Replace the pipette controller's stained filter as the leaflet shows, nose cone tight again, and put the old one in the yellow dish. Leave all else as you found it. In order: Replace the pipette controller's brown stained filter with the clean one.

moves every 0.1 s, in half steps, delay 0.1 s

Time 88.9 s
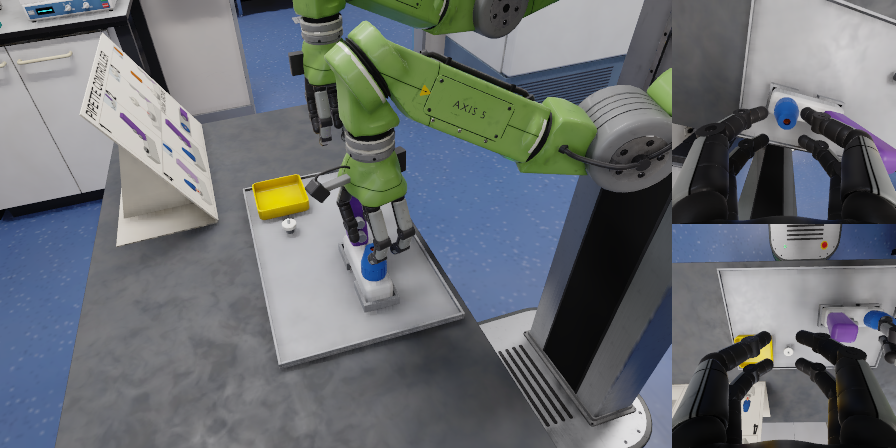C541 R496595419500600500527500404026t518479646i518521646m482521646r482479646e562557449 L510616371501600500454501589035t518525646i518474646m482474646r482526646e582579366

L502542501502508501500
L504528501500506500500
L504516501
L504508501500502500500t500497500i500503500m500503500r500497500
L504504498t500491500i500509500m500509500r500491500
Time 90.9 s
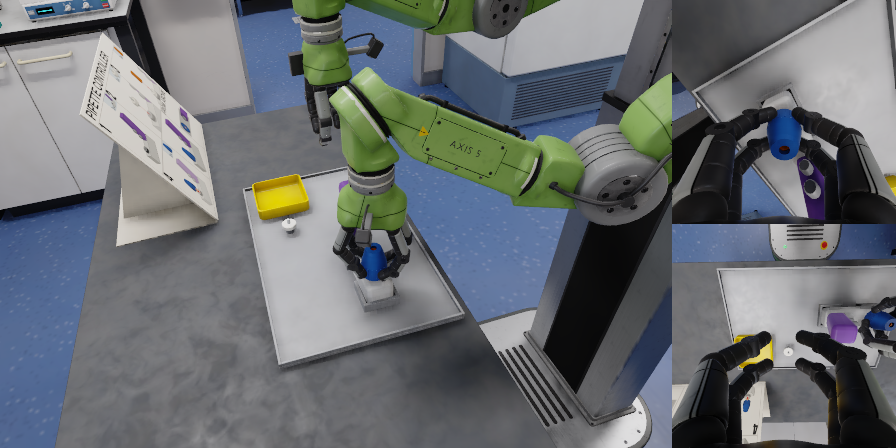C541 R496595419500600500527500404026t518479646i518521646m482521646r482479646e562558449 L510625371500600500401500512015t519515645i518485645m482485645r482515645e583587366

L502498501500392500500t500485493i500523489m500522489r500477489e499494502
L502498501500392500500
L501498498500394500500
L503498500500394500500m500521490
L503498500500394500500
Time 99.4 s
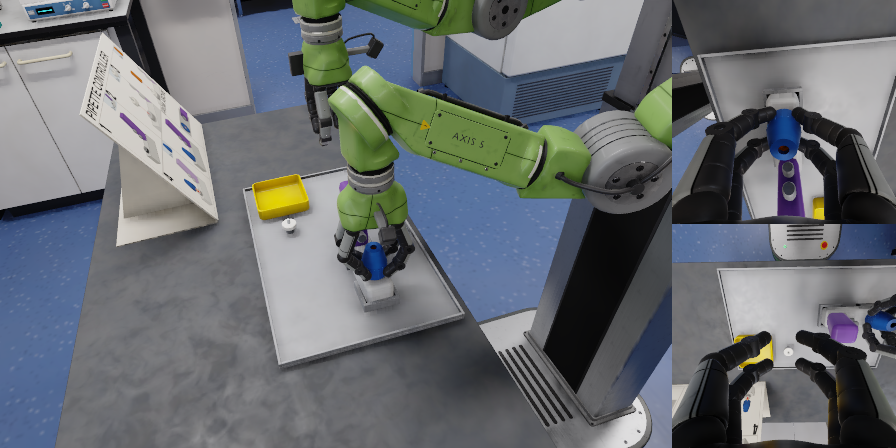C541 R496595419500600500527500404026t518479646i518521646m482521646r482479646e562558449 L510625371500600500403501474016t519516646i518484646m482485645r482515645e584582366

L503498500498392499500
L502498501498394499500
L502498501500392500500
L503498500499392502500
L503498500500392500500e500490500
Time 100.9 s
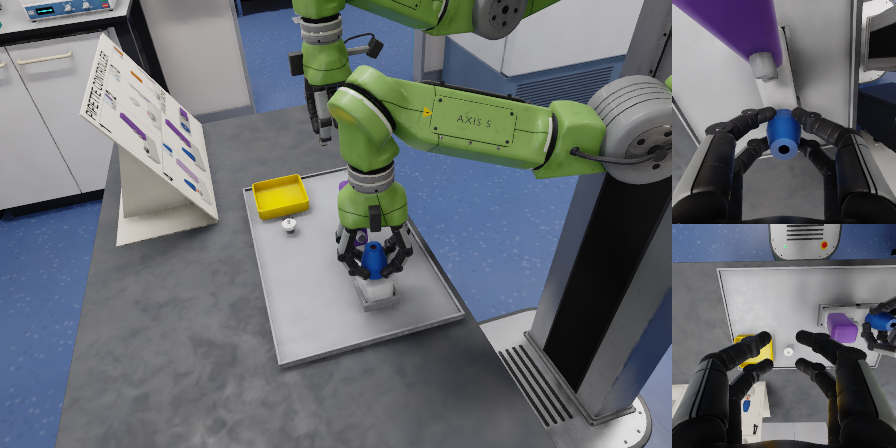C541 R496595419500600500527500404026t518479646i518521646m482521646r482479646e562558449 L510625371500600500599500514016t519516646i518484646m482485645r482515645e586571366

L502498501500392500500
L503498500500392500500
L503498500499392502500
L500498500499392502500e500490500
L502498501500394500500
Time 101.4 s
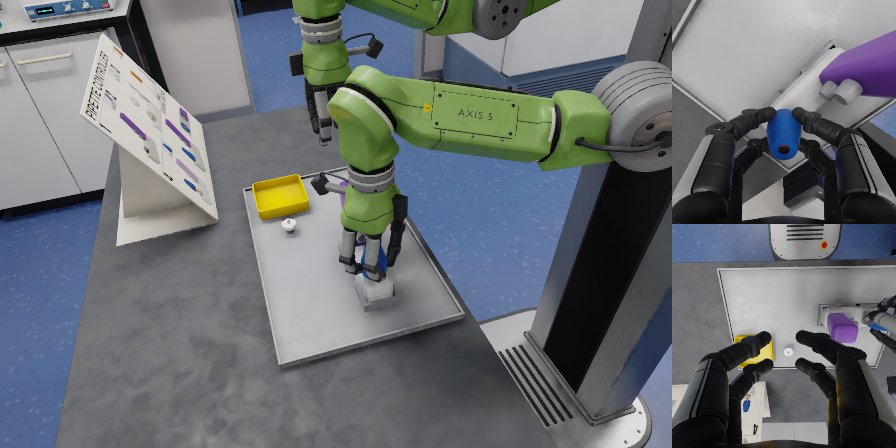C541 R496595419500600500527500404026t518479646i518521646m482521646r482479646e562558449 L510625371500600500541500591016t519515646i518484646m482485645r482515645e586567366

L503498500500394500500
L503498500500394500500
L502496501500402500500
L503496500500428500500
L503498500498452499500
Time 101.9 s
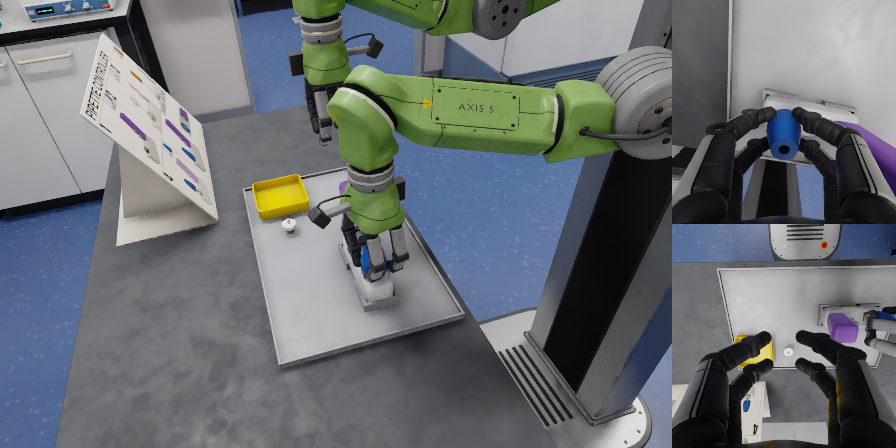C541 R496595419500600500527500404026t518479646i518521646m482521646r482479646e562558449 L510624371500600501450500587016t519515646i518484646m482485645r482515645e587563366

L502496501498472499500
L502492501499488502500
L503490500499500502500t499492496i501514494m501511495r501489496e500478500
L503488500500504500500t499493497i501512496m501509497r501491497e498488499
L503488500500506500500i501512496m501509497r501491497e498500499
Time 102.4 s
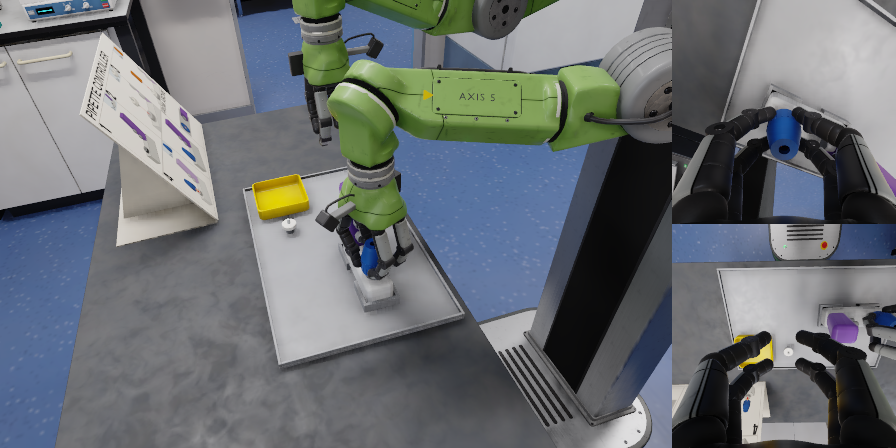C541 R496595419500600500527500404026t518479646i518521646m482521646r482479646e562558449 L510623371500600500436501577016t519516646i518484645m482485645r482515646e587558366

L503490500i501512496m501509497r501491497
L502492501500504500500i501512495m501509496
hold
hold
L503492500500506500500
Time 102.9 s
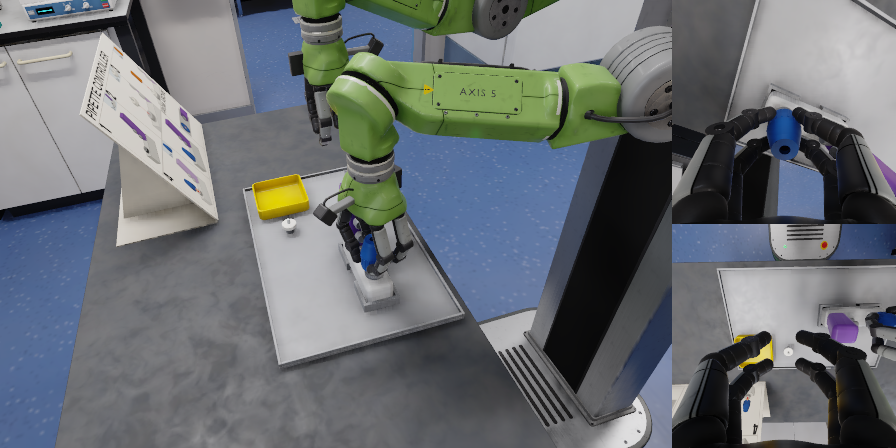C541 R496595419500600500527500404026t518479646i518521646m482521646r482479646e562558449 L510621371500600500439500579017t519516646i518484645m482485645r482515646e587558366

R502498497 L503480500500514500500e498504499
R506498482e497498498 L503470500500522500500e496508499
R510498463e499494494 L503462500500528500500e494508501
R514498441e499492492 L501456498500534500500e493502500
R517500423e497492488 L503458492501534498500t500491497i501513495m501510497r501489496e494498498
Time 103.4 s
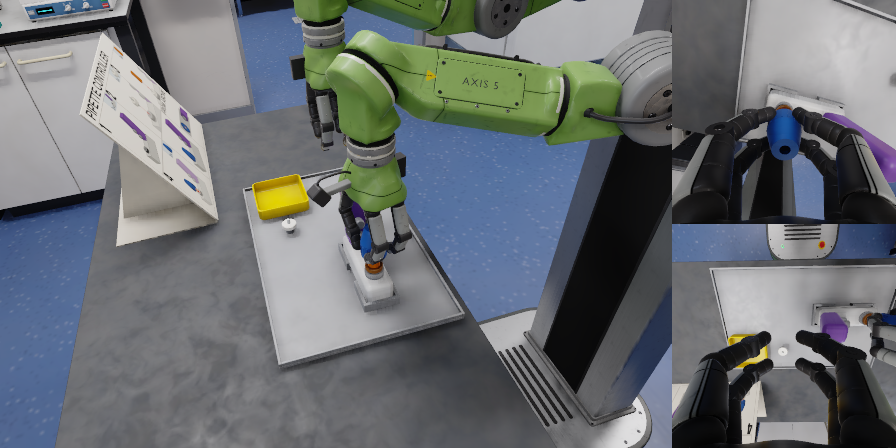C541 R497595414500600500527500404026t518479646i518521646m482521646r482479646e562557447 L510614371500600500455500589017t519516646i518484645m482485645r482515646e587559366

R519498410 L509464467501528498500t500490496i501515494m501512496r501487495
R519500403 L518474439500522500500t499489495i501516493m501514495r501485494
R519500403 L525488414t499490496i501515494m501512495r501487495
R519500403e483494453 L529498402t499489496i501516494m501513495r501485494
R521504404 L530502401t499493497i501511496m501509497r501490496
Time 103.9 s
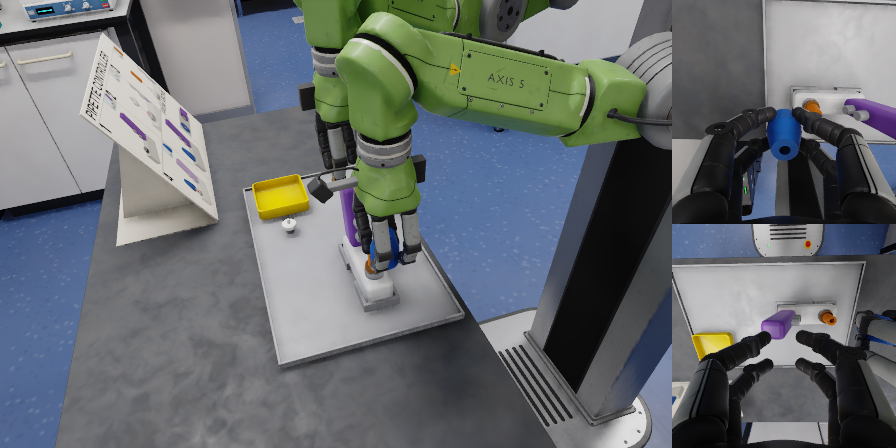C541 R502595389501600501527501404026t518479646i518521646m482521646r482479646e558556437 L514607356500600500473500596016t519516646i518484645m482485645r482515646e589559363

R520512408 L530502405t499491496i501513495m501511496r501488495
R515536429 L527502413t499490496i501515494m501513495r501486494
R510558453 L523500425t499488495i501517493m501515494r501485493
R507558478 L515500449t499490496i501514494m501512495r501488495
R502544497 L511500471t499492497i501512495m501510496r501490496
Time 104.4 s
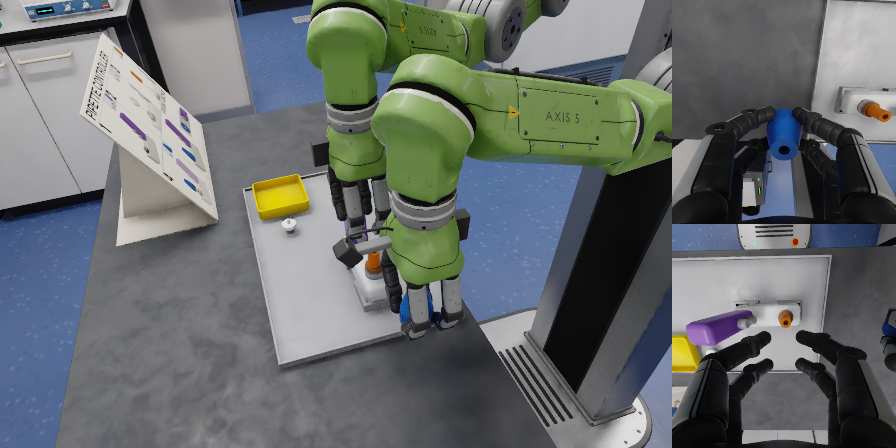C541 R505604369501600501527501404026t518479646i518521646m482521646r482479646e555558425 L521608333500600501473499596016t519516645i518484645m482485645r482515645e592560358

R501528506 L507498488t499493497i501512496m501509497r501491497
R501516506 Li501512496m501509497r501491497
R502508504 Li501512496m501509497r501491497
hold
hold
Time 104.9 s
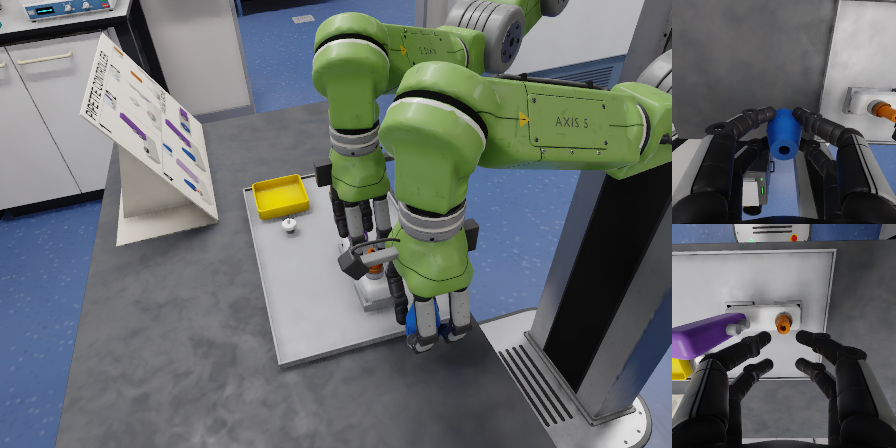C541 R505610370500600500527500404026t518479646i518521646m482521646r482479646e556563426 L521608330500600500473500596017t518516646i518483645m482485646r482515646e592560357

hold
hold
hold
R500498503 L499498504
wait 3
R502520504
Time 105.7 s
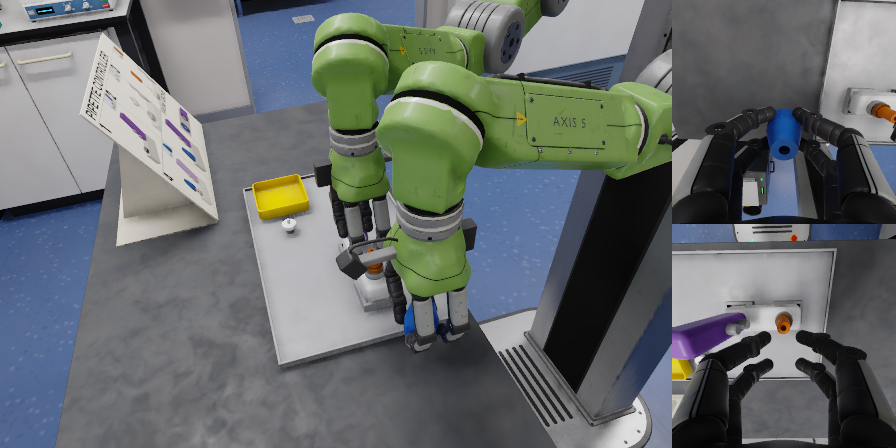C541 R505610370500600500527500404026t518479646i518521646m482521646r482479646e556563426 L521608330500600500473500596017t518516646i518483645m482485646r482515646e592560357

R502540504499500502500e505514506
R502542504
R502532504
R500520503
R502510501t500502500i500497500m500497500r500503500
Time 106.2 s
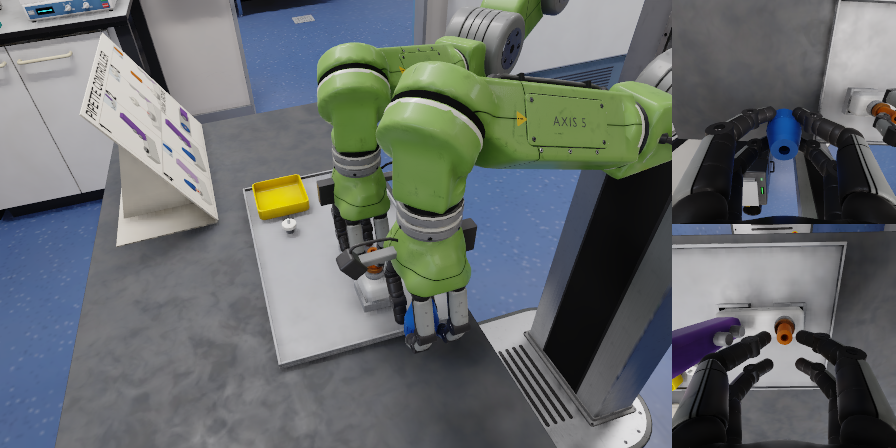C541 R505619370500600500527500404026t518479646i518521646m482521646r482479646e557567427 L521608330500600500473500596017t518516646i518483645m482485646r482515646e592560357

R502504501t500504500i500495500m500495500r500505500
R502502501
Rt500504500i500495500m500495500r500505500
Rt500504500i500496500m500496500r500504500
Rt500502500i500499500m500499500r500501500
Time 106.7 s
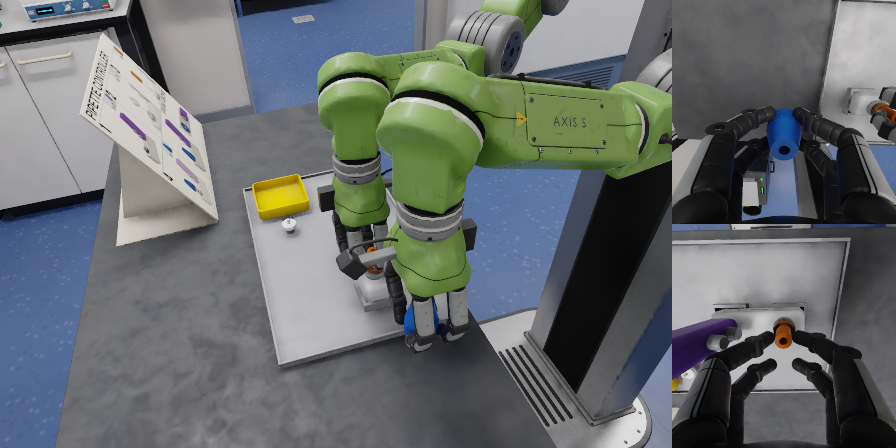C541 R505620370500600500527500404017t518483646i518516647m482516647r482484647e557567427 L521608330500600500473500596017t518516646i518483645m482485646r482515646e592560357

Rt500502499i500495498m500496498r500504498
R502496504t500504498i500491496m500493497r500507497
R500480503
R493464500t500506498m500495498r500505498
R464468491i500493498
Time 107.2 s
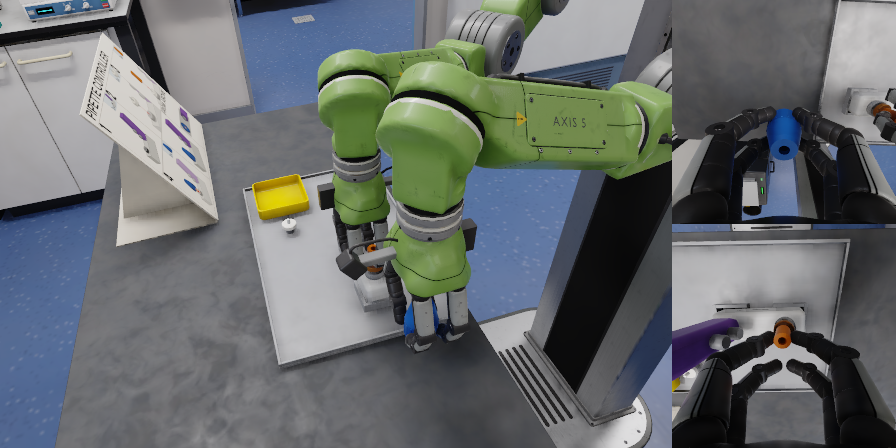C541 R505618370500600500527500404014t518484646i518514646m482508644r482492644e556566427 L521608330500600500473500596017t518516646i518483645m482485646r482515646e592560357

R436488483m500499500r500501500
R427526481
R439556485
R468562494
R490552500
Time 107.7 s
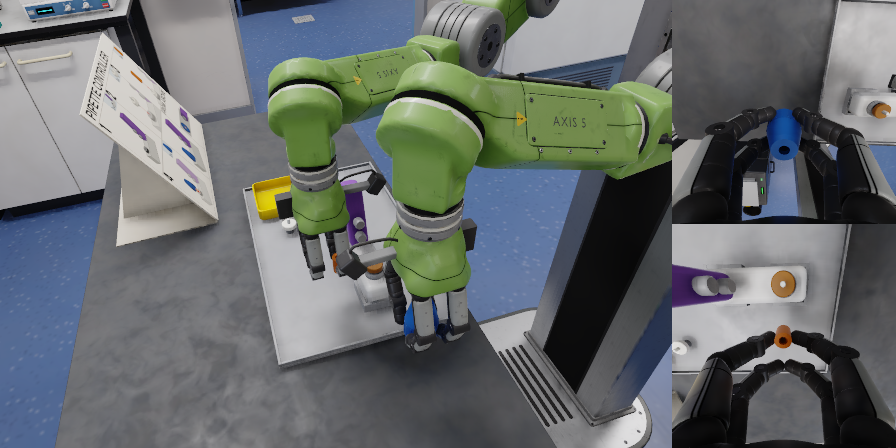C541 R491621366501600501527500404014t518485646i518515646m482508644r482493644e546562420 L521609330500600500473500596017t518516646i518483645m482485646r482515646e592560357

R503536502
R503520502 L505496504
R503510502
hold
hold
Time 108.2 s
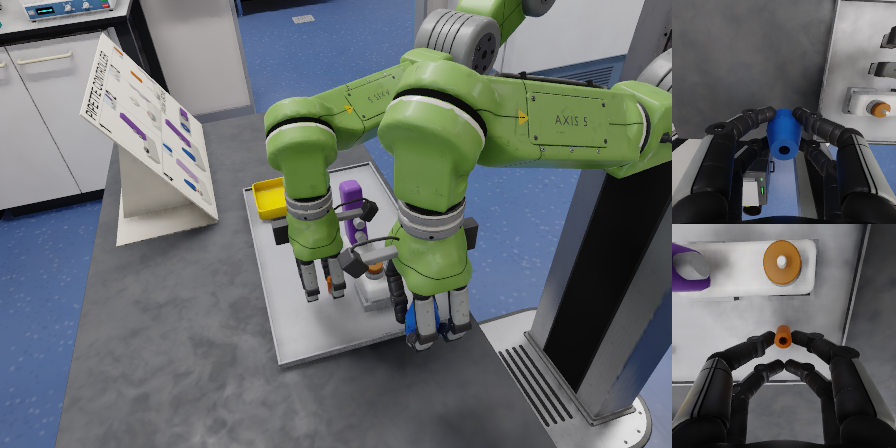C541 R490630365500600500527500404014t518485646i518515646m482508644r482493644e545565420 L521608330500600500473500596017t518516646i518483645m482485646r482515646e592559357

R499500502
hold
hold
R503512502e498496499 Le492524497
R503524502
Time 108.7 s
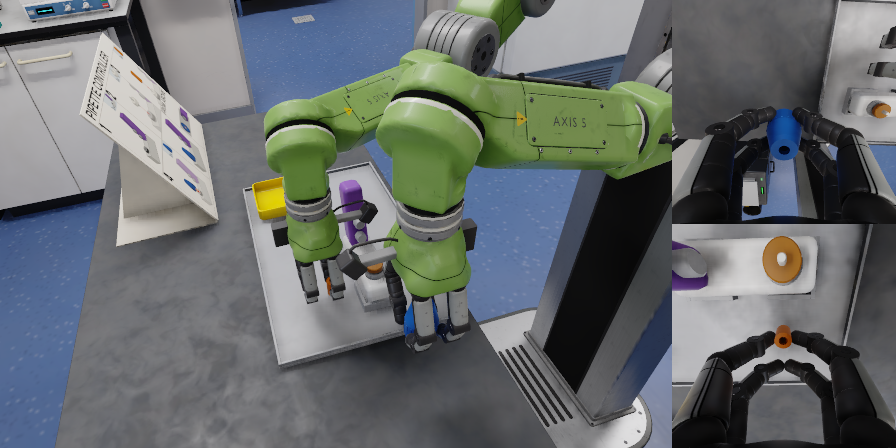C541 R489631365500600500527500404014t518485646i518515646m482508644r482493644e545565420 L521608330500600500473500596017t518516646i518483645m482485646r482515646e592559357

R503524502
R502514501
R502508501
Rt500504499i500494498
Rt500501500i500498500
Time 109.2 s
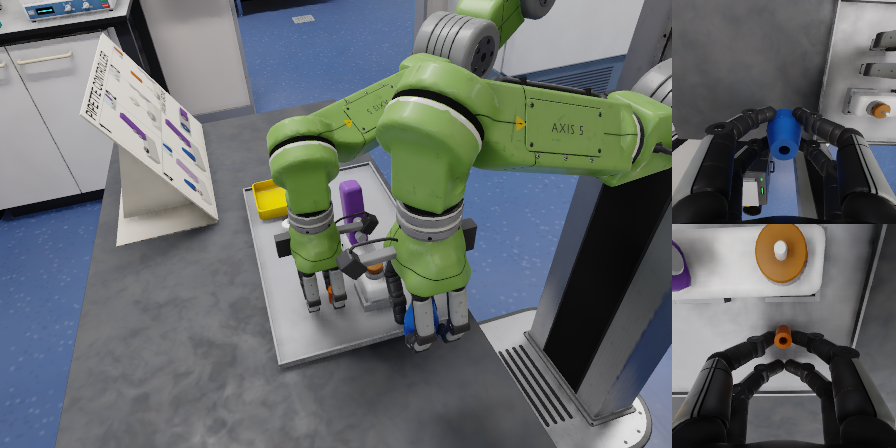C541 R489636365500600500527500404014t518485646i518515646m482508644r482493644e545565419 L521608330500600500473500596017t518516646i518483645m482485646r482515646e592563356

Rt500499500i500501500m500501500r500499500
Ri500501500m500502500r500498500
Rt500498499i500502499m500503500r500497500
Rt500498499i500502499m500503500r500497500
Rt500495500i500505500m500507501r500493501
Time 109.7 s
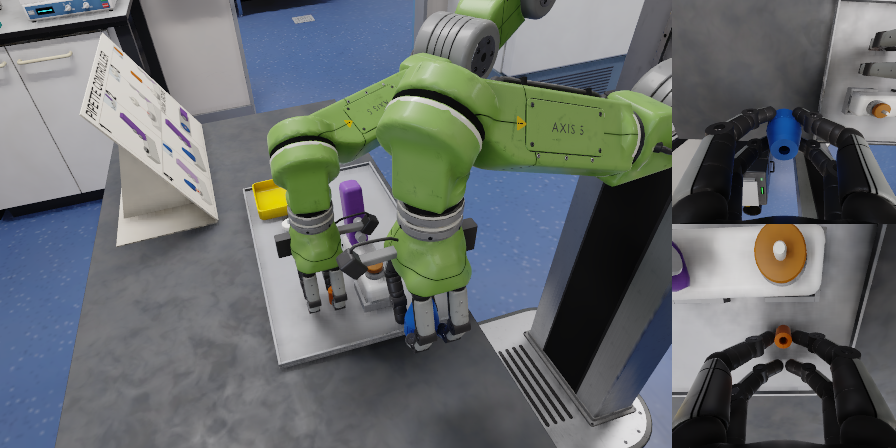C541 R489636365500600500527500404017t518483646i518516646m482509644r482491644e545565419 L521608330500600500473500596017t518516646i518483645m482485646r482515646e592562356

Rt500497501m500509502r500491502
R502492504t500497501i500504501m500510502r500490502
R502476504t500496501i500504501m500509502r500491502 Li501512495m501509496r501490496
R503456502t500497500
R508432503
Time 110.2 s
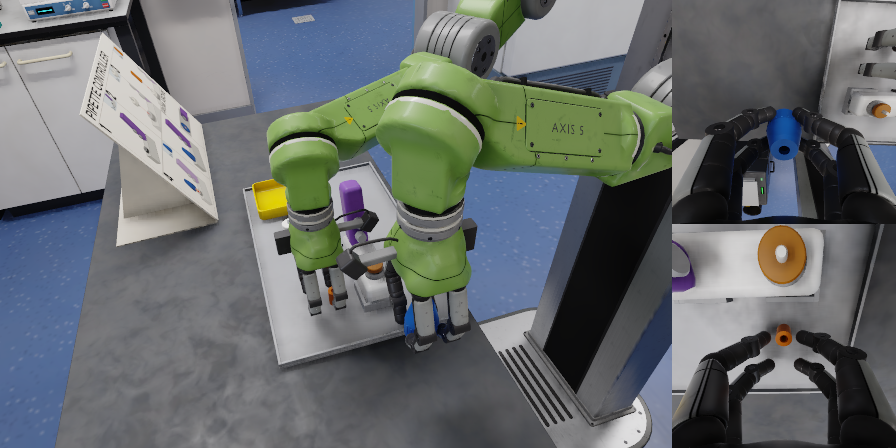C541 R489632365500600500527500404030t518477647i518523647m482522646r482478646e545564420 L521608330500600500473500596017t518516646i518484645m482485645r482515646e592562356

R521420508m500502500r500498500
R547430514i500501500
R563450519
R563472519
R549490514
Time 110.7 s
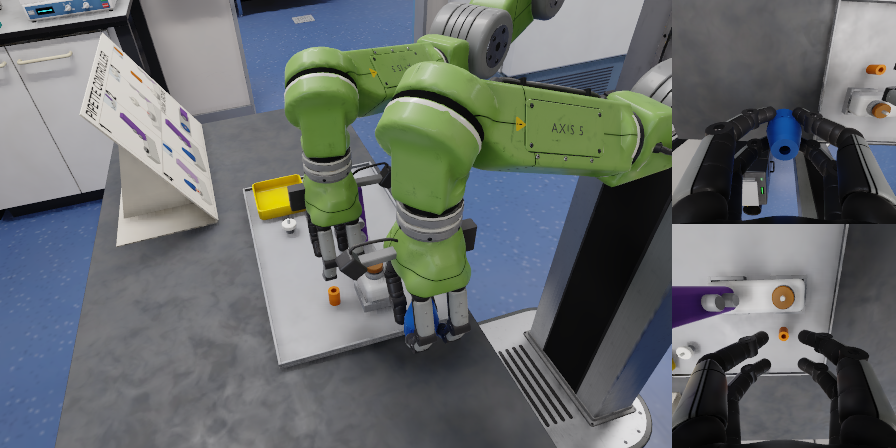C541 R498617368499600499527499404032t518476647i518524647m482524647r482476647e552563424 L521608330500600500473500596017t518516646i518484645m482485645r482515646e592562356

R530500510
R515500506
R509500504
Li501511496m501509497r501490496
hold
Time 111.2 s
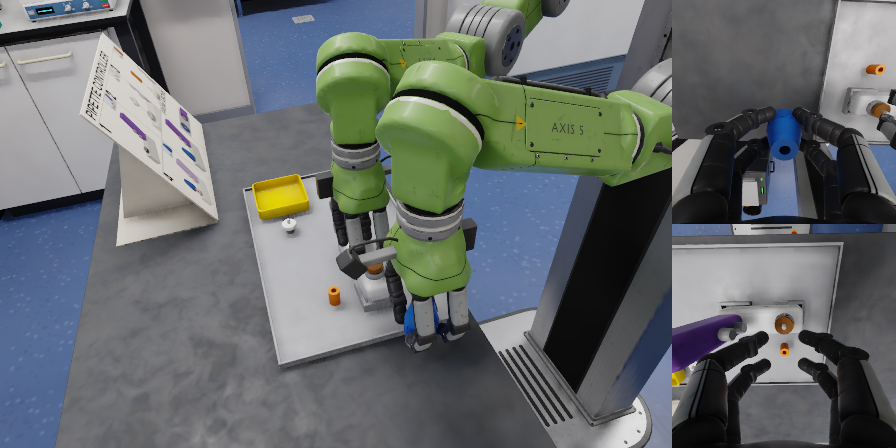C541 R505615370499600500527500404032t518476647i518524647m482524647r482476647e556565427 L521608330500600500473500596017t518516646i518484645m482485645r482515646e592562356

hold
R505518504
R506538502
R505540504
R502530501500500500500
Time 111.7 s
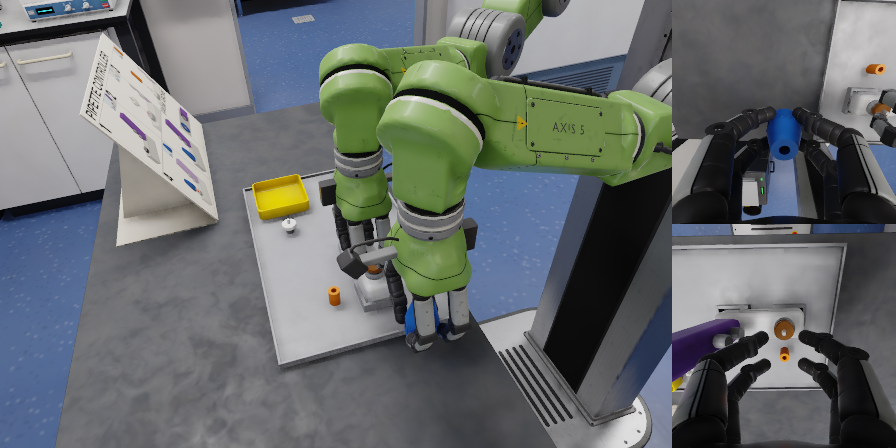C541 R506620370500600500527500404032t518476647i518524647m482524647r482476647e557567427 L521608330500600500473500596017t518516646i518484645m482485645r482515645e592563356

R502520501
R503510502t500503500i500496500m500497500r500503500
R502504504t500508500i500491500m500492500r500508500
R500502503t500504500i500497499m500497500r500503500
Rt500504498i500492497m500493498r500507498
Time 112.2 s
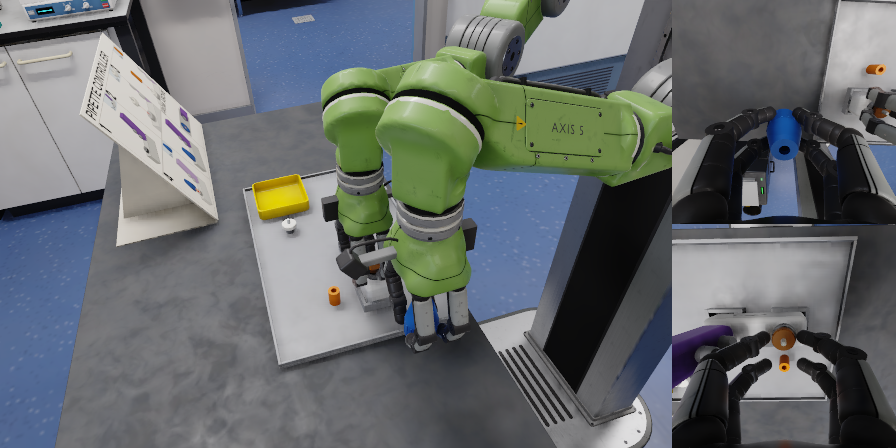C541 R506625370500600500527500404024t518480647i518520647m482520647r482480647e557569428 L521608330500600500473500596017t518516646i518484645m482485645r482515645e592562356

Rt500505498i500490496m500493497r500507497
Rm500493498r500507498
Rt500505499i500491498
R502496504i500492498
R500478503
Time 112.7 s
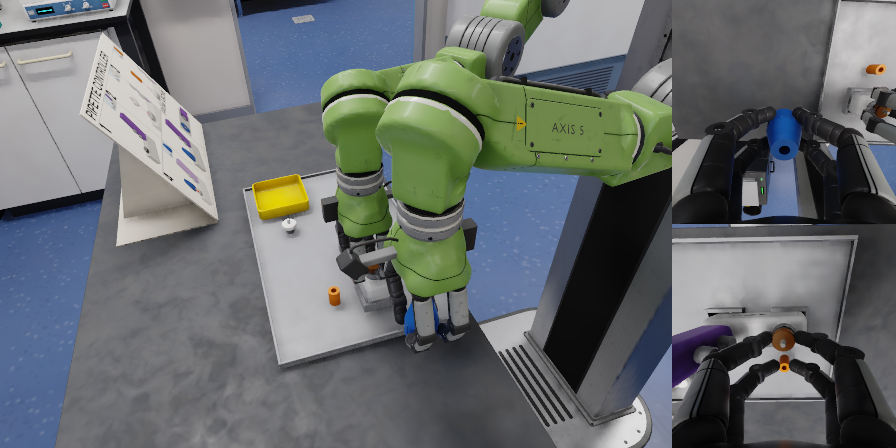C541 R506625370500600500527500404022t518481646i518519646m482512644r482488644e557569428 L521608330500600500473500596017t518516646i518484645m482485645r482515645e592562356

R494460501
R467458498
R438466500
R425480525
R427494556
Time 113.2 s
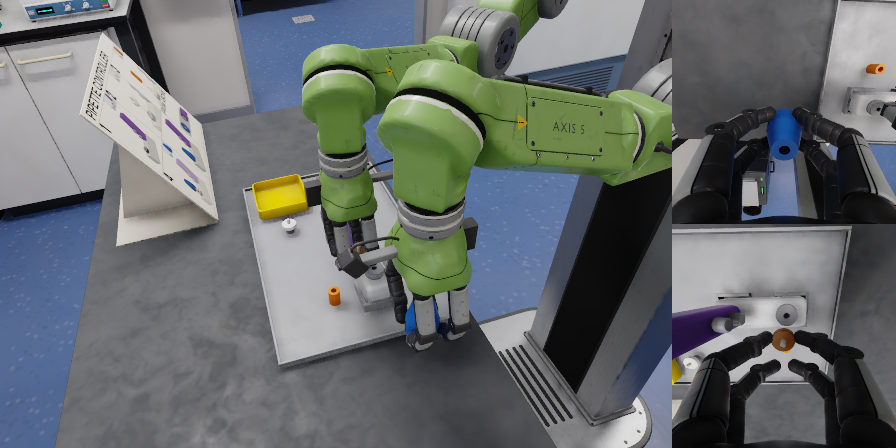C541 R499617370500600500527500404022t518481646i518519646m482512644r482488644e552564425 L521608330500600500473500596017t518516646i518484645m482485645r482515645e592562356

R444500583
R460500599
R468502605
R469504604
R466504601
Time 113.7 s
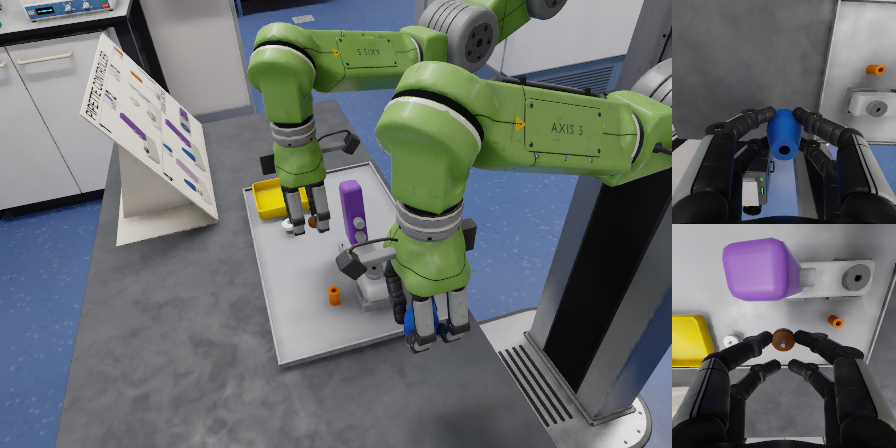C541 R484617391500600500527500404022t518481646i518519646m482512644r482488644e548565434 L521608330500600500473500596017t518516646i518484645m482485645r482515645e592562356

R464504600
R464504600
R466504601
R468506601
R470510595
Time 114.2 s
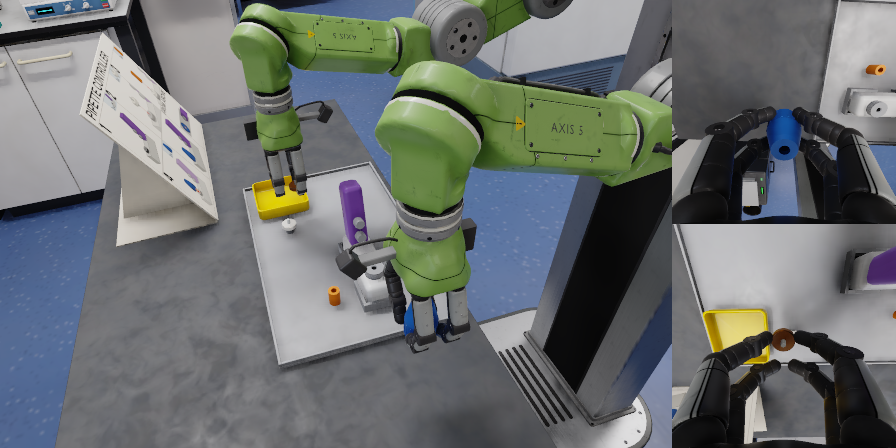C541 R473618420500600499527499404022t518481646i518519646m482512644r482488644e545566447 L521608330500600500473500596017t518516646i518484645m482485645r482515645e592562356

R478522571e486496522
R488530541
R497528518
R501520506
R502508501
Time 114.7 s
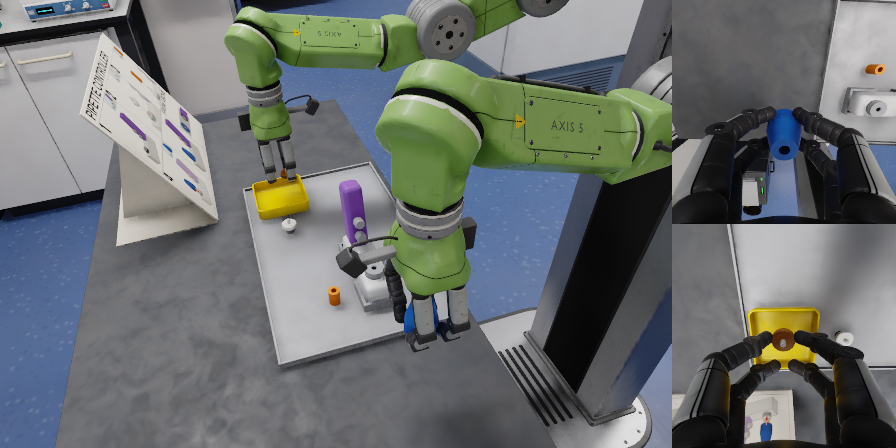C541 R468624434500600500527500404022t518481646i518519646m482512644r482488644e544566450 L521608330500600500473500596017t518516646i518484645m482485645r482515645e592562356

R503504500
hold
hold
R500498500
hold
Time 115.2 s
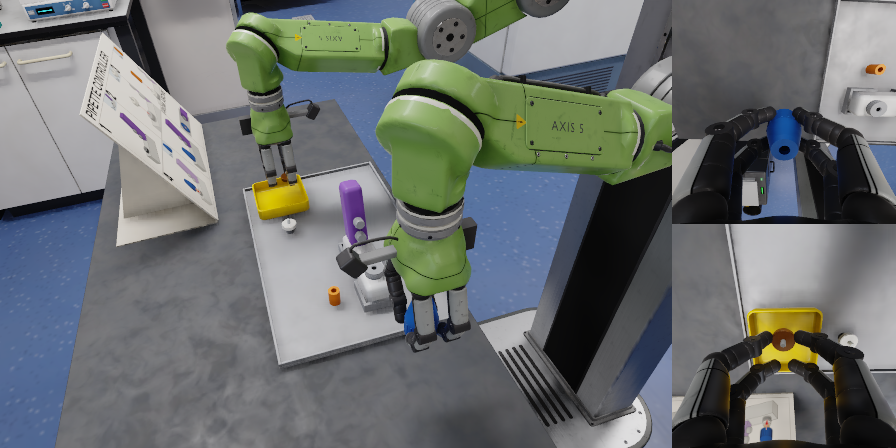C541 R468626434500600500527500404022t518481646i518519646m482512644r482488644e544567450 L521608330500600500473500596017t518516646i518484645m482485645r482515645e592562356

R500500500t500506498
R498514499
R496528499
R497534500
R500530500
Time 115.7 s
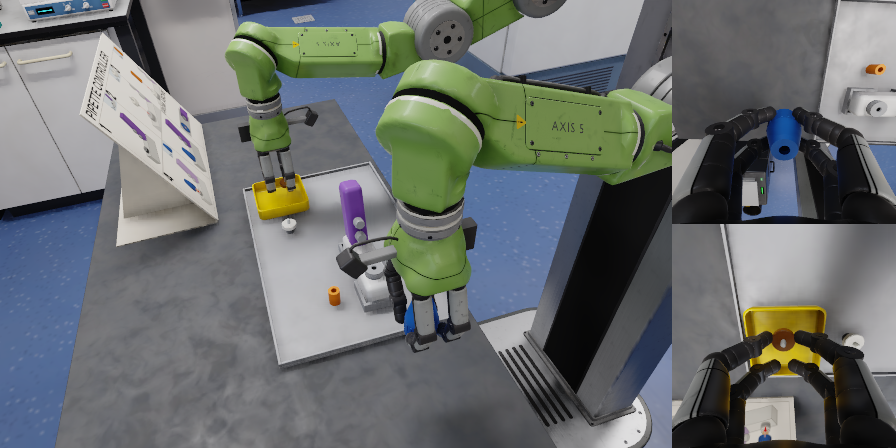C541 R467630434500600500527500404022t518481646i518519646m482512644r482488644e543568450 L521608330500600500473500596017t518516646i518484645m482485645r482515645e592562356

R503522500
R503512500
R503506500
R502502501t500505499i500494499
Rt500502500i500498500
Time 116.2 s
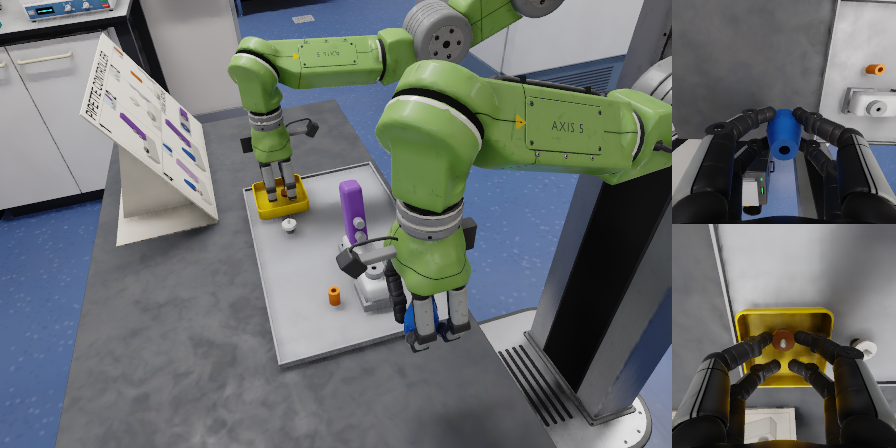C541 R467635433500600500527500404022t518481646i518519647m482512644r482488644e543570450 L521608330500600500473500596017t518516646i518484645m482485645r482515645e592562356

R502496501t500499500i500500499m500501500r500499500
Rt500498499i500501499m500502500r500498500
Rt500498499i500502499m500503500r500497500
Rt500498500i500502500m500503500r500497500
Rt500497500i500503500m500504500r500496500
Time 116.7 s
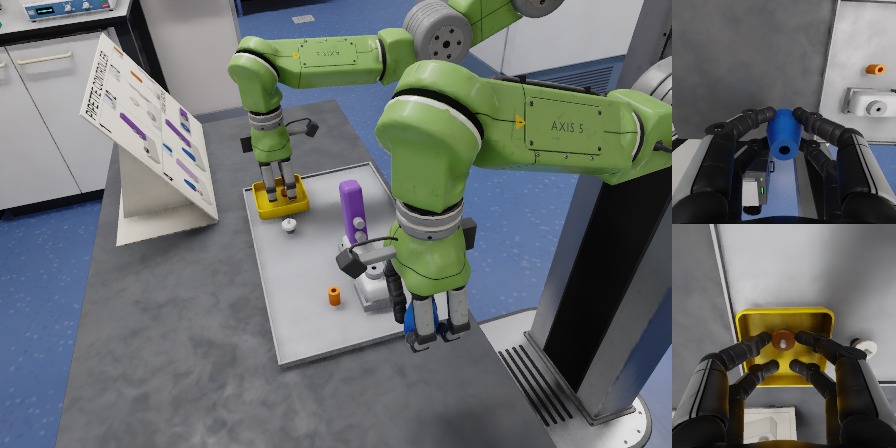C541 R467635434500600500527500404026t518479646i518521646m482514644r482486644e543570450 L521608330500600500473500596017t518516646i518484645m482485645r482515645e592562356

Rt500498500m500506501r500494501
Rt500499500m500507502r500493502
R503500500
Rm500504501r500496501
R503498500m500502501r500498501
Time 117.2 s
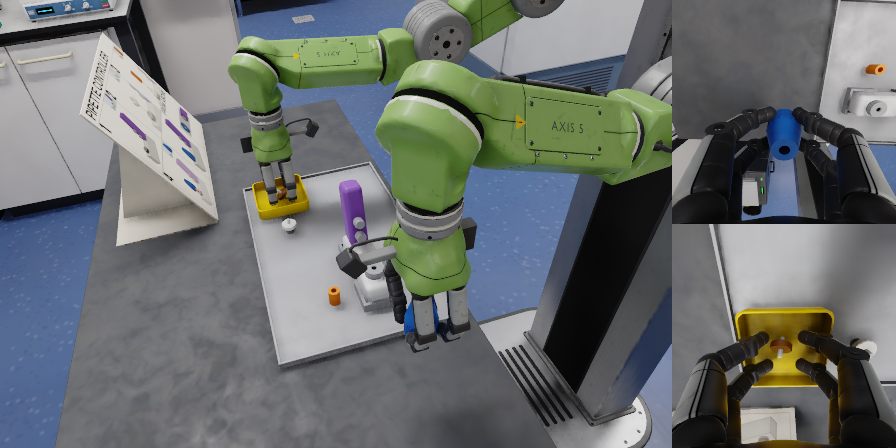C541 R467635433500600500527500404031t518476646i518523646m482522646r482478646e543570450 L521608330500600500473500596017t518516646i518484645m482485645r482515645e592562356

Li501512495m501509497r501490496
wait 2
R501480498t500499500i500501500m500501500r500499500 Li501512496m501509497r501490496
R502462494
R504454471
R507456446
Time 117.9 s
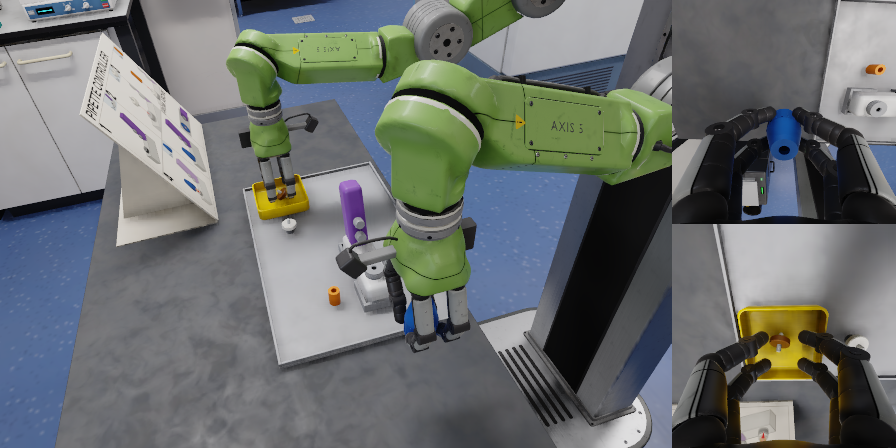C541 R467630432500600500527500404033t518476646i518524646m482524647r482476647e543568449 L521608330500600500473500596017t518516645i518483645m482485645r482515645e592562356

R508472424
R508492414
R507502426
R506500448
R505498469
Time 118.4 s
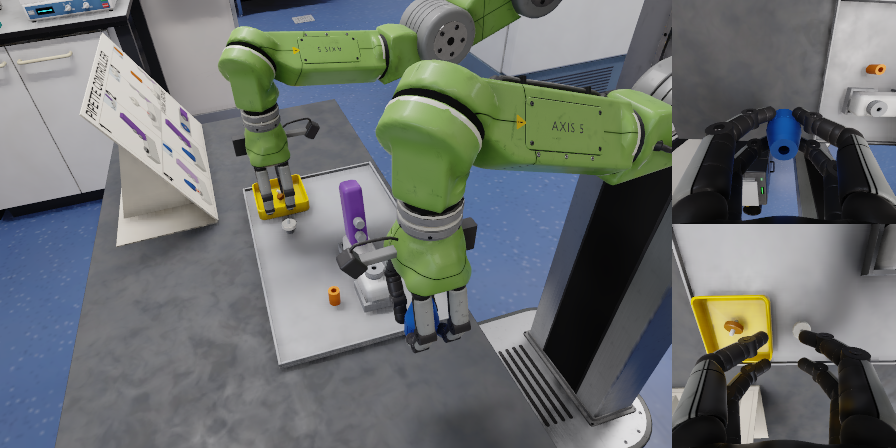C541 R469625413500600501527501404033t518476646i518524646m482524647r482476647e541566441 L521608330500600500473500596017t518516645i518483645m482485645r482515645e592562356

R503498485
R502498494
R502500497
hold
hold
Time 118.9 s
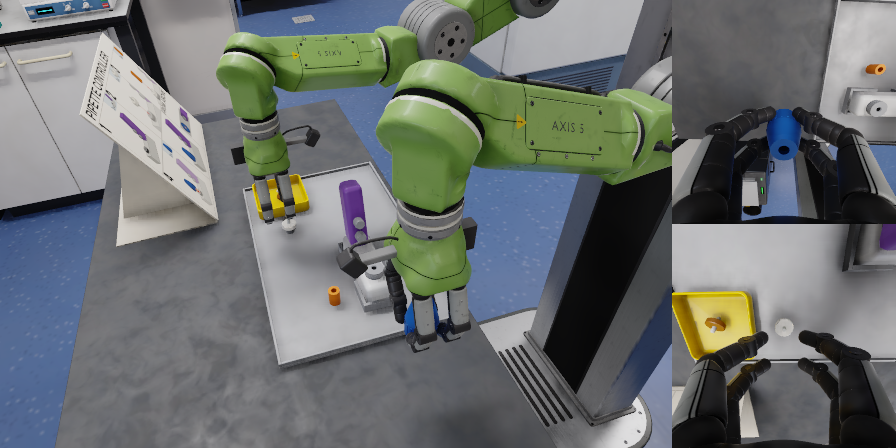C541 R469625409500600500527500404033t518476646i518524646m482524647r482476647e540566440 L521608330500600500473500596017t518516645i518483645m482485645r482515645e592562356

hold
R502518501
R501538498
R501540498
R500532500
